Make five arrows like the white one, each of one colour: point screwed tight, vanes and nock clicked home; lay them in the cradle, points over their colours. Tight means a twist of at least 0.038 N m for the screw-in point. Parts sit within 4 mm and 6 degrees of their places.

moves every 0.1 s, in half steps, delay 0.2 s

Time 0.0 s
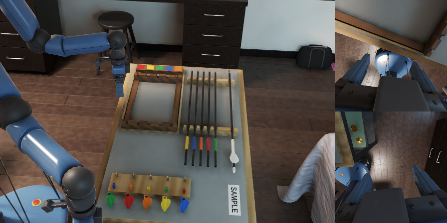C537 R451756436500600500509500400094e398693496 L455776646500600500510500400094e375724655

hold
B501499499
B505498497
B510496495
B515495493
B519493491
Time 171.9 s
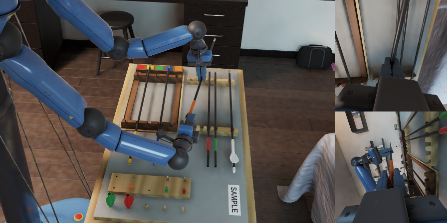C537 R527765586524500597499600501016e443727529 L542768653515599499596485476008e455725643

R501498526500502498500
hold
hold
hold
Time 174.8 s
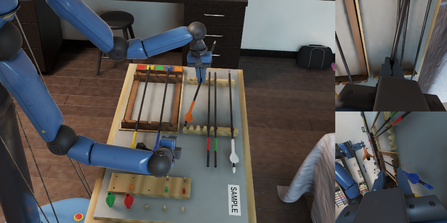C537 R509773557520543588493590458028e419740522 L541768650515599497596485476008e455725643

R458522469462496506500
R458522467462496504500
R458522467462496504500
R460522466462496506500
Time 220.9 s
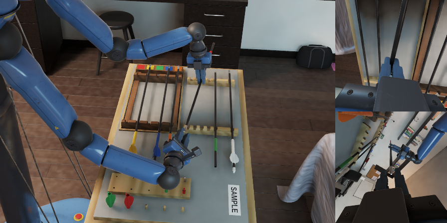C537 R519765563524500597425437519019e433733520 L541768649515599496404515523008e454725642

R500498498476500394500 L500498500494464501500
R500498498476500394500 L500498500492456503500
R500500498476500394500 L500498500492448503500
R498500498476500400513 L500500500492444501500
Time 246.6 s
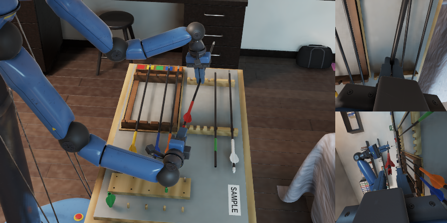C537 R519765562524509597498600491026e431734520 L539768650515599496596485476008e454726643

R500524482462496504500 L398526490500494500500
R502524482462496504500 L394528488502494500500
R502524484462498506500 L394528486502494502500
R502526482462498506500 L396528486500494502500
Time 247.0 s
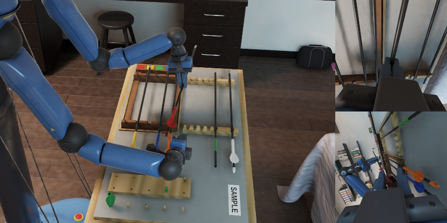C537 R519770557521536591495593465026e430735520 L519774648516599497597484481008e436736641

R502526480462496506500 L396528486500494500500
R502522482462496506500 L394528488500494500500
R502522482462496506500 L394528488500492502500
R502524480462496504500 L394528488500492502500
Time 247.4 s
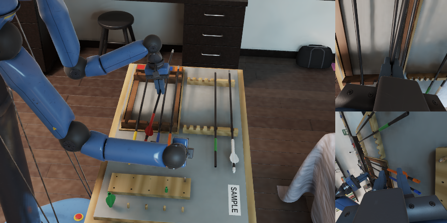C537 R519776553516561578491579440026e431734521 L495780645516599499598484485008e413744638

R501522478462498504500 L398528488500494500500
R501520478462498506500 L416534490500496500500
R501522478462496506500 L437540491
R503522477462496506500 L463544496500498500500
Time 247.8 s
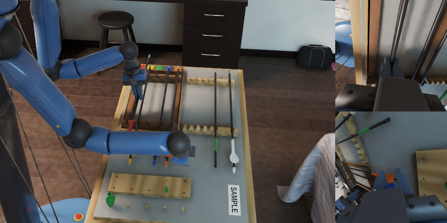C537 R520781548512581557490558419026e433733523 L473786643515599500598485490008e388745635

R501522478462498506500 L488542499
R503520477462498506500 L498532500
R503518477462496506500 L500522500
R501518478464496504500 L500512500
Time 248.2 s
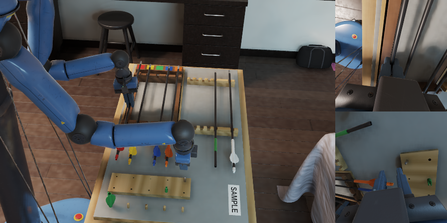C537 R520786543506595532489533406026e436731526 L466796642515599500598485491008e378743634

R499516478466498504500 L500506500
R500510482472498503500
R501506488480498502500 L500498500500500500511
R499504494
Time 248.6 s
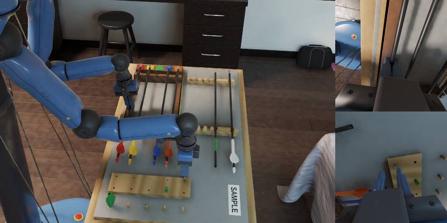C537 R521790538501600506491507401026e440729530 L466798642515599500598485492008e377743634

R500502498
R500500500500500500500
hold
hold
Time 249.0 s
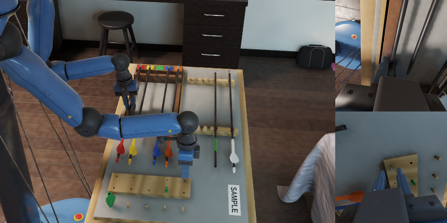C537 R521791537500600500491500400026e440729532 L466798642515599500598485492019e377743634

L500500500
R500500500
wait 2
L498488500
L496476500
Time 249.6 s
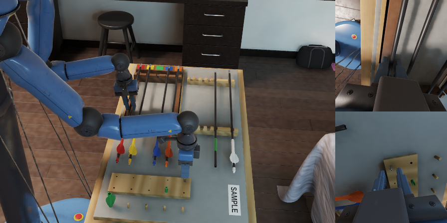C537 R521791537500600500491500400026e441729532 L466798642515599500598485492019e377743634

L502464498
L514458498
L546468497500500498500
L576484495500500496500
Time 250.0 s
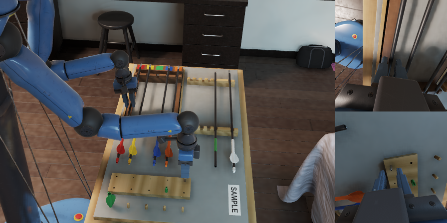C537 R521791537500600500491500400026e441729532 L466795642515599500598485492019e378743634

L596496495500500496500
L606502494500500496500
L610504491499500494500
L610502491499500494500
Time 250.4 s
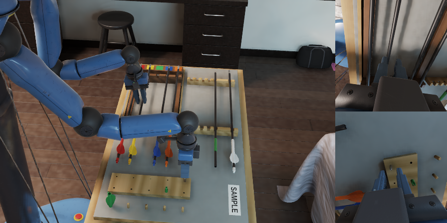C537 R520791537500600500491500400026e441729532 L481789641518598500598482492019e392745635

L608502493499500494500
L608502493499500494500
L608502493497500494500
L610502493497500494500
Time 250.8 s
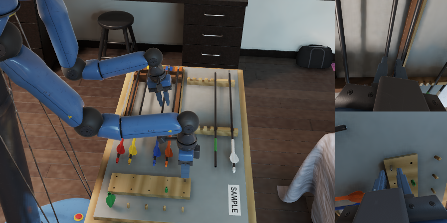C537 R521791537500600500491500400026e441729532 L502790639521598500598479492019e414744636

L610504493499500492500
L608504493499500492500
L606502494499500494500
L602500494499500494500
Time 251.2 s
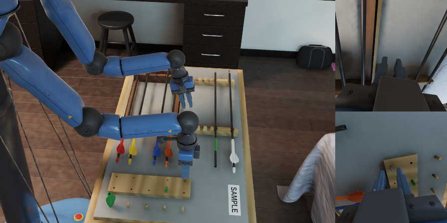C537 R521791537500600500491500400026e441729532 L530791637525597498597475492019e435737637

L580502495499500494500
L554502496
L526500499
hold
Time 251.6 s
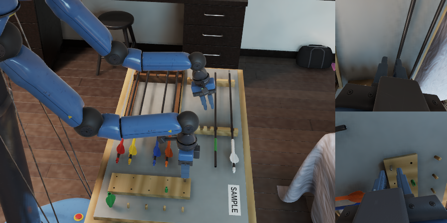C537 R521791537500600500491500400026e441729532 L550791636528596498596472492019e455725636

L498500500
hold
hold
hold
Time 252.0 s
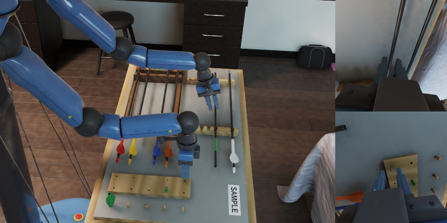C537 R521791537500600500491500400026e441729532 L555792635529596498595471492019e459722636

R500506500 L502508500
R500514500 L504514500
R500524500 L508524499
R500530500 L512532501
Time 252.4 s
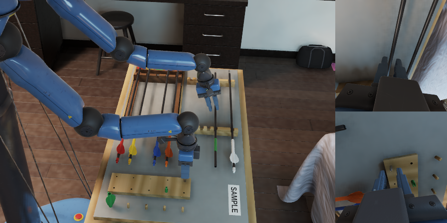C537 R521792537500600500491500400026e441728532 L555793635529596498595471492019e459721636

R500530500 L510530501
R500526500 L508522499
R500516500 L504512500
R500506500
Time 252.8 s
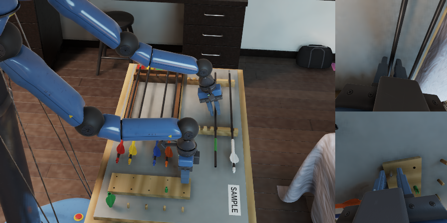C537 R521797537500600500491500400026e441728532 L557799635529596498595471492019e464716636

hold
hold
R498498500500500500474 L498500500500500500481
hold
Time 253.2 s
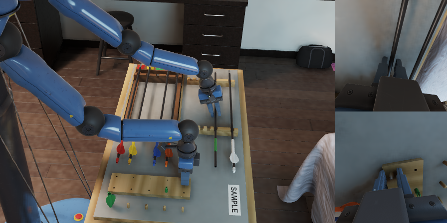C537 R521800537500600500491500400026e442727532 L558800635529596498595471492019e466714636

R500500500
hold
hold
hold
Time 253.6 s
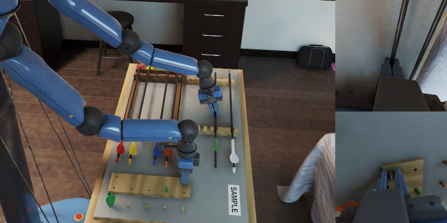C537 R521800537500600500491500400011e442728532 L557800635529596498595471492008e466714636

hold
hold
R500494500 L500492500
R500486500 L500482502
R498476502502500500500 L499468510
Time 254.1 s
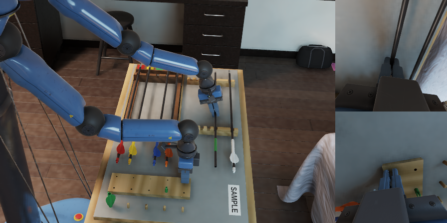C537 R521800537500600500491500400008e442728532 L557800635529596498595471492008e466714636

R498468504506500499500 L496456519500504500500
R497470508518502498500 L483442524500510504500
R497474512528502497500 L467430528503516508500
R496478515534502496500 L448422524505524511500
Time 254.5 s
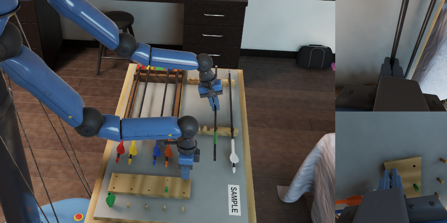C537 R521794538501600504491504400008e441728532 L557792638529596497595471490008e462718637

R496478517536502494500 L438418517506530515500
R496478519538504494500 L441426513506532515500
R496478519538504494500 L451438510507534511500
R496478517538502494500 L469462508507536507500
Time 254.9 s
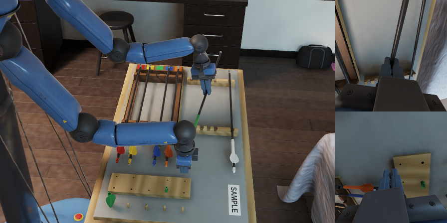C537 R520789541505596529490529405007e438731527 L546775643520598496594480471008e455725640

R498478516538502496500 L484484504506540503500
R498478516538504496500 L496494500508548501500
R498478516538504494500 L500500500510560499500
R496476517538502494500 L500500500510572499500
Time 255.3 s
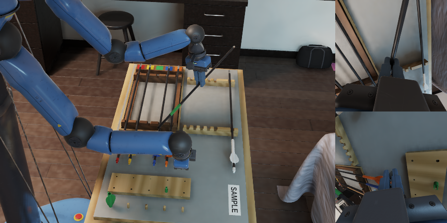C537 R520784545510583555490556418007e434732523 L540768644515599496581485444008e453726640

R496474517538502494500 L498500500512578497500
R496474515538504494500 L500498500512580497500
R496474515538504496500 L500498500512582497500
R496474515538502496500 L500498500512582497500
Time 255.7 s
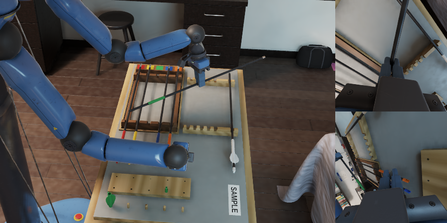C537 R519779549516563576492577437007e432734520 L540768644515599496539491408008e453726640

R498474514538502494500 L500500500514580496500
R497472512538504494500 L500500500514582498500
R495472511536504494500 L500500500512582499500
R495472511536502494500 L500498500512582497500
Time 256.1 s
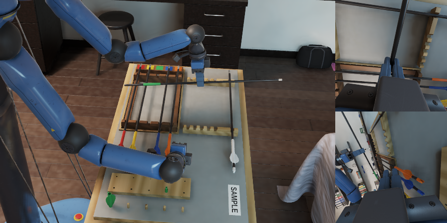C537 R518773552520538590494592462007e431734518 L540768644515599497477500403008e453726640

R495472511538502496500 L498498500512582497500
R497474510534502496500 L498500500512582497500
R497480508526502495500 L500500500512582497500
R499488506516502496500 L500500500512580497500
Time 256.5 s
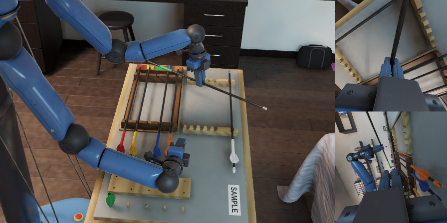C537 R517767554523511597498599489007e431734517 L540768644514599496424509436008e453726640

R498494504508502499500 L500498500512578497500
R500498504 L498498500512570497500
R501500506 L498498500510560497500
L500500500506546499500
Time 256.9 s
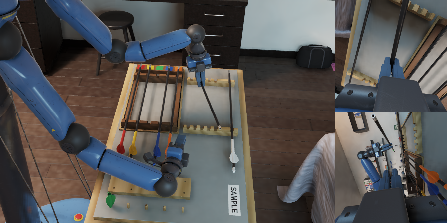C537 R517765556525500597500600500007e432733517 L540768644515599496401514491008e453726640

R498500504 L500500500504530500500
R500500504 L500500500504516500500
R500498504 L500500500502506500500
R500498504
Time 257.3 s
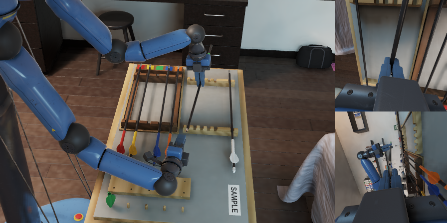C537 R517765557525500597500600500007e432733518 L540768644515599496404515522008e453726640

hold
R500500504 L498498500
R500500504
hold
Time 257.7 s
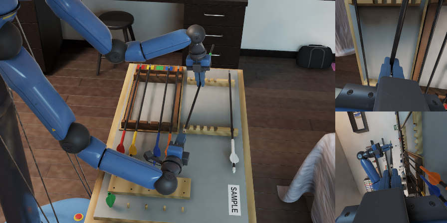C537 R518765557525500597500600500007e432733518 L540768644515599497404515524008e453726640

R500498502
hold
hold
hold
